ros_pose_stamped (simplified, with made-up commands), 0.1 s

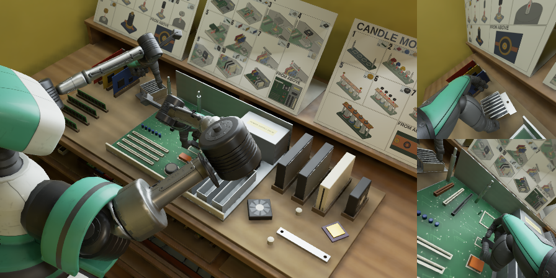R 550 -143 50, 0 0 -100, 98 -18 0, 4, tips 17 33 107, 18 58 108, 6 45 62, -10 43 56, -22 42 50. L 726 111 82, 19 -9 -98, -42 -91 0, 79, tips 15 0 124, 24 -94 125, 6 -94 125, -10 -40 66, -22 -39 59. Base. Camera -352 -671 1026, 65 35 -68, 47 -88 0
right_pose: {position: {x: 0.5500, y: -0.1429, z: 0.0497}, orientation: {x: -0.767, y: -0.642, z: 0.002, w: 0.000}}
right_gripper: {position: 0.0038}
right_thumb: {thumb_x: 0.0173, thumb_y: 0.0326, thumb_z: 0.1072}
right_index: {index_x: 0.0183, index_y: 0.0579, index_z: 0.1083}
right_middle: {middle_x: 0.0064, middle_y: 0.0449, middle_z: 0.0623}
right_ring: {ring_x: -0.0101, ring_y: 0.0434, ring_z: 0.0557}
right_little: {little_x: -0.0219, little_y: 0.0421, little_z: 0.0505}
left_pose: {position: {x: 0.7262, y: 0.1107, z: 0.0818}, orientation: {x: 0.972, y: -0.211, z: 0.103, w: 0.024}}
left_gripper: {position: 0.0791}
left_thumb: {thumb_x: 0.0146, thumb_y: 0.0001, thumb_z: 0.1240}
left_index: {index_x: 0.0235, index_y: -0.0939, index_z: 0.1252}
left_middle: {middle_x: 0.0063, middle_y: -0.0940, middle_z: 0.1251}
left_ring: {ring_x: -0.0099, ring_y: -0.0402, ring_z: 0.0662}
left_little: {little_x: -0.0215, little_y: -0.0390, little_z: 0.0593}
base: {forward: 0.0000, left: 0.0000, turn_left: 0.000}

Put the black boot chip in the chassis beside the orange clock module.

right_pose: {position: {x: 0.5493, y: -0.1389, z: 0.0403}, orientation: {x: -0.766, y: -0.643, z: 0.002, w: 0.000}}
right_gripper: {position: 0.0000}
right_thumb: {thumb_x: 0.0185, thumb_y: 0.0420, thumb_z: 0.1019}
right_index: {index_x: 0.0204, index_y: 0.0471, index_z: 0.1023}
right_middle: {middle_x: 0.0064, middle_y: 0.0449, middle_z: 0.0622}
right_ring: {ring_x: -0.0102, ring_y: 0.0436, ring_z: 0.0555}
right_little: {little_x: -0.0215, little_y: 0.0421, little_z: 0.0504}
left_pose: {position: {x: 0.7260, y: 0.1104, z: 0.0821}, orientation: {x: 0.972, y: -0.211, z: 0.103, w: 0.024}}
left_gripper: {position: 0.0790}
left_thumb: {thumb_x: 0.0146, thumb_y: 0.0003, thumb_z: 0.1239}
left_index: {index_x: 0.0234, index_y: -0.0933, index_z: 0.1251}
left_middle: {middle_x: 0.0062, middle_y: -0.0938, middle_z: 0.1251}
left_ring: {ring_x: -0.0099, ring_y: -0.0404, ring_z: 0.0662}
left_little: {little_x: -0.0213, little_y: -0.0389, little_z: 0.0593}
